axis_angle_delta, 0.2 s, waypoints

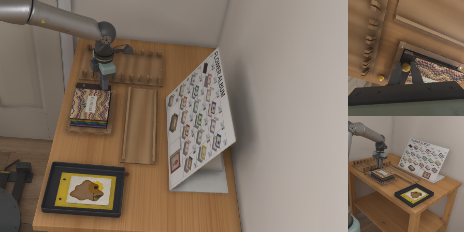R 525 267 64, 0 0 -100, 43 -90 0, 21. Camera 633 -842 1093, 10 69 -72, 99 -1 13

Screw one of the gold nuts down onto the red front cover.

position: 0.0 0.0 -0.1; rotation: 0.09 0.06 0.99 0.2; gripper: 0.0
